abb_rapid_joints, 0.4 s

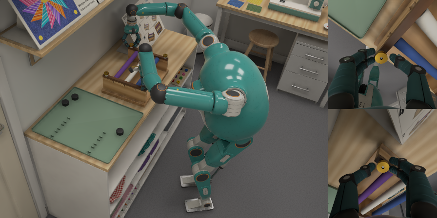R joints 80 92 -56 83 -81 92 -2, 491 -495 142, 0 1 -100, -97 -25 0, 31, tips 0 -24 145, 12 23 147, -12 23 147. L joints 113 21 -69 82 -87 96 2, 438 -106 141, -1 0 -100, 11 -99 0, 32, tips 0 25 145, 12 -24 147, -12 -24 147. Torso joints 433. Base. Camera 578 1351 1403, -13 -70 -70, -99 10 8
T_ROB_R: MoveAbsJ [80.0,92.5,-55.9,82.9,-81.0,92.0,-2.4], vmax, fine, tool0;
T_ROB_R: g_MoveTo 30.5;
T_ROB_R: Set_thumb [0.0,-24.3,145.2];
T_ROB_R: Set_index [11.5,23.4,146.8];
T_ROB_R: Set_middle [-11.5,23.2,146.9];
T_ROB_L: MoveAbsJ [112.5,20.6,-68.6,81.9,-87.4,95.6,2.0], vmax, fine, tool0;
T_ROB_L: g_MoveTo 31.6;
T_ROB_L: Set_thumb [0.0,24.9,145.1];
T_ROB_L: Set_index [11.5,-23.7,147.0];
T_ROB_L: Set_middle [-11.5,-23.9,147.0];
Set_torso [433.0];
Set_base [0.0,0.0,0.0];

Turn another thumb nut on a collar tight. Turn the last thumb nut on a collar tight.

T_ROB_R: MoveAbsJ [80.8,92.9,-56.4,83.3,-80.6,92.2,-51.0], vmax, fine, tool0;
T_ROB_R: g_MoveTo 30.7;
T_ROB_R: Set_thumb [0.0,-23.9,145.1];
T_ROB_R: Set_index [11.5,23.0,146.7];
T_ROB_R: Set_middle [-11.5,22.7,146.8];
T_ROB_L: MoveAbsJ [113.5,21.1,-69.2,82.2,-86.7,95.3,50.6], vmax, fine, tool0;
T_ROB_L: g_MoveTo 32.0;
T_ROB_L: Set_thumb [0.0,25.0,145.1];
T_ROB_L: Set_index [11.5,-23.5,147.1];
T_ROB_L: Set_middle [-11.5,-24.1,147.0];
Set_torso [431.2];
Set_base [0.1,0.1,0.0];
